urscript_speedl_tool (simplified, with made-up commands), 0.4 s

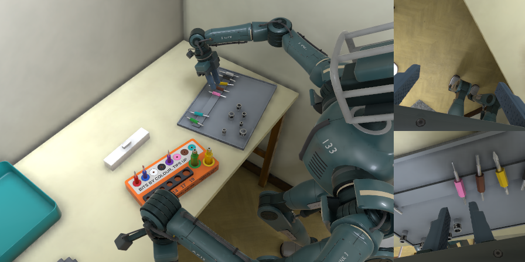R 81 979 1108, 35 92 -19, 47 0 88, 29. L -63 809 326, 0 100 0, -13 0 99, 110. Base. Camera 1060, 0 76 66, 100 -1 0

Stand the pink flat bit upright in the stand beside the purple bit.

right: speedl(in_tool([0.018, 0.013, 0.049, -0.05, -0.25, -0.08]), a=5)
right: rq_move(189)
left: speedl(in_tool([0.000, 0.000, 0.000, 0.00, 0.00, 0.00]), a=5)
left: rq_move(0)
set_base([0.000, 0.000, 0.000])
